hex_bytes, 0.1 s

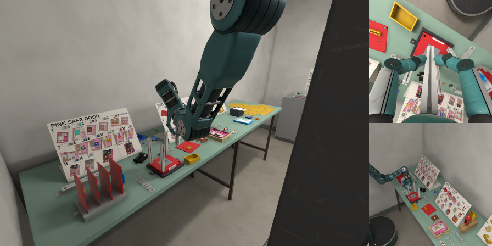R -36 346 783, 0 100 0, -71 0 -71, 12, tips 0 -16 151, 13 8 151, -10 6 152. Base. Camera 559, 0 35 94, 100 -1 0

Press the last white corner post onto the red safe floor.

8018047FF800800800FFF80080080080080080080080080075B8017CF
